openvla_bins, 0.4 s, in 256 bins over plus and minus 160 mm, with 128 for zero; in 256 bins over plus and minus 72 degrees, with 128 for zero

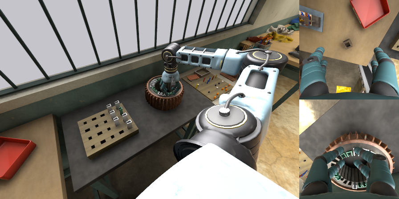R 113 -48 693, 9 69 72, -100 10 3, 22, tips 18 -19 131, 19 19 130, -19 20 131, -19 -20 131. L -539 212 220, 0 69 72, 66 -55 52, 112, tips 19 66 131, 19 -66 131, -19 -66 131, -19 66 131. Base. Head -49 46. Camera 593, 0 -69 -72

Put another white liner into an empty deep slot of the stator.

113 116 105 127 115 116 54 128 128 128 128 128 128 128 128 128 128 128 128 128 128 128 128 128 128 255 128 128 128 128 128 128 128 128 128 128 128 128 128 128 128 128 128
